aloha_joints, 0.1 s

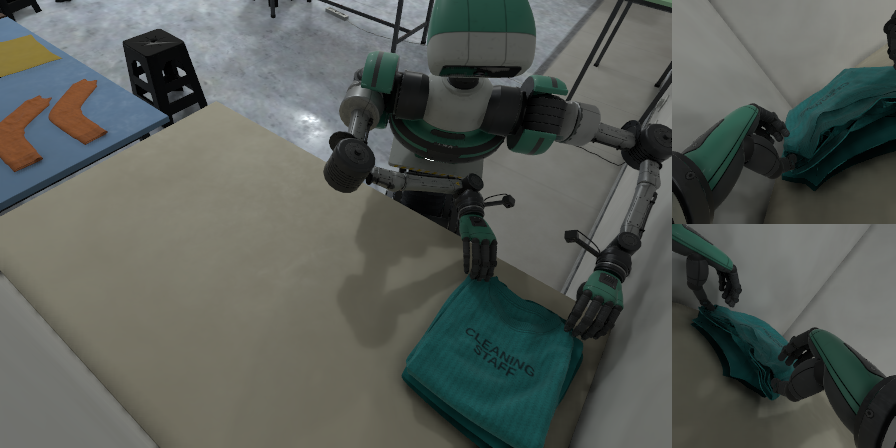R joints 102 5 -111 120 2 -102 109, 457 124 64, 67 12 -74, 72 15 68, 30, tips 15 25 125, 21 69 125, 4 69 125, -12 70 121, -28 72 109. L joints 144 102 -146 119 163 -3 -89, 549 312 69, 61 -28 -74, -67 32 -67, 30, tips 15 -24 124, 21 -70 125, 4 -70 126, -13 -70 121, -28 -72 109. Torso joints 155. Base. Camera 1077 -118 852, -65 -11 -75, -22 97 5
[2.506, 1.781, -2.550, 2.080, 2.848, -0.049, -1.560, 0.31, 0.015, -0.024, 0.124, 0.021, -0.070, 0.125, 0.004, -0.070, 0.126, -0.013, -0.070, 0.121, -0.028, -0.072, 0.109, 1.778, 0.091, -1.938, 2.096, 0.036, -1.780, 1.909, 0.31, 0.015, 0.025, 0.125, 0.021, 0.069, 0.125, 0.004, 0.069, 0.125, -0.012, 0.070, 0.121, -0.028, 0.072, 0.109, 0.155, 0.000, 0.000, 0.000]

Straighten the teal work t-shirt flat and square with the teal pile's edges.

[2.489, 1.768, -2.539, 2.082, 2.850, -0.031, -1.551, 0.31, 0.015, -0.024, 0.124, 0.021, -0.070, 0.125, 0.004, -0.070, 0.126, -0.012, -0.071, 0.121, -0.028, -0.072, 0.109, 1.777, 0.091, -1.939, 2.095, 0.036, -1.780, 1.909, 0.31, 0.015, 0.025, 0.125, 0.021, 0.069, 0.126, 0.004, 0.069, 0.125, -0.012, 0.070, 0.121, -0.028, 0.072, 0.109, 0.155, 0.000, 0.000, 0.000]
